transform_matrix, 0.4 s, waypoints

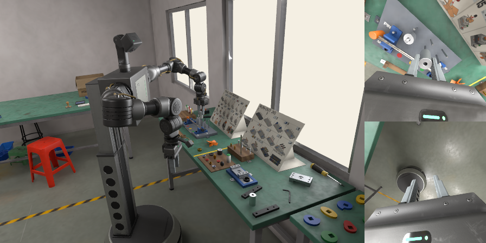R 364 -432 217, 0 0 -100, -17 -98 0, 41. L 444 512 136, 0 0 -100, 79 -61 0, 29. Base. Camera 542 -1391 810, -12 92 -36, 99 11 -7
right matrix: 0.985 -0.174 -0.003 0.364 -0.174 -0.985 0.000 -0.432 -0.003 0.000 -1.000 0.217; gripper: 0.041
left matrix: 0.612 0.791 -0.002 0.444 0.791 -0.612 -0.005 0.512 -0.005 0.001 -1.000 0.136; gripper: 0.029
base: 0.000 0.000 0.000

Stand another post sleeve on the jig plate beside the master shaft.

right matrix: 0.985 -0.174 -0.002 0.364 -0.174 -0.985 0.000 -0.432 -0.002 0.000 -1.000 0.217
left matrix: 0.611 0.791 0.000 0.444 0.791 -0.611 -0.003 0.512 -0.003 0.002 -1.000 0.113; gripper: 0.000
